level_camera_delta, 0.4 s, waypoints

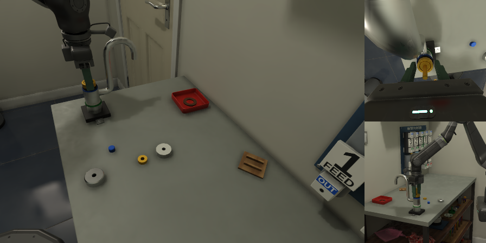R -261 356 570, 0 100 0, 43 0 -90, 46. Base. Camera 481, 5 66 75, 100 -7 0

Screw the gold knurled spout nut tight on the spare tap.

R499500500500394500500 B500500500
